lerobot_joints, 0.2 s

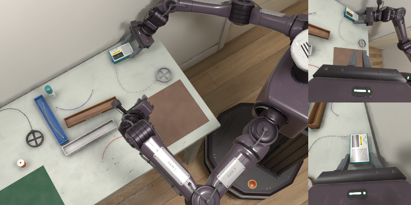R joints 71 1 -51 39 -59 -14 -136, 709 96 20, 34 61 -71, 87 -49 0, 60. L joints 94 83 -76 99 -71 40 -80, 496 308 178, 27 -71 -65, -44 -69 58, 16. Torso joints 577. Base. Camera 172 728 1611, 18 -29 -94, -85 -53 0
{"right_j1.pos": 71.0, "right_j2.pos": 1.3, "right_j3.pos": -51.0, "right_j4.pos": 39.5, "right_j5.pos": -58.6, "right_j6.pos": -14.0, "right_j7.pos": -135.9, "right_grip.pos": 55, "left_j1.pos": 94.0, "left_j2.pos": 83.1, "left_j3.pos": -75.7, "left_j4.pos": 99.0, "left_j5.pos": -71.2, "left_j6.pos": 40.3, "left_j7.pos": -79.7, "left_grip.pos": 14, "t1.pos": 577.1, "forward.pos": 0.0, "left.pos": 0.0, "turn_left.pos": 0.0}

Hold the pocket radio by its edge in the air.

{"right_j1.pos": 70.8, "right_j2.pos": 1.8, "right_j3.pos": -50.8, "right_j4.pos": 41.2, "right_j5.pos": -59.1, "right_j6.pos": -14.7, "right_j7.pos": -134.9, "right_grip.pos": 38, "left_j1.pos": 93.6, "left_j2.pos": 81.7, "left_j3.pos": -75.8, "left_j4.pos": 97.7, "left_j5.pos": -71.1, "left_j6.pos": 40.8, "left_j7.pos": -79.2, "left_grip.pos": 14, "t1.pos": 577.1, "forward.pos": 0.0, "left.pos": 0.2, "turn_left.pos": 0.0}
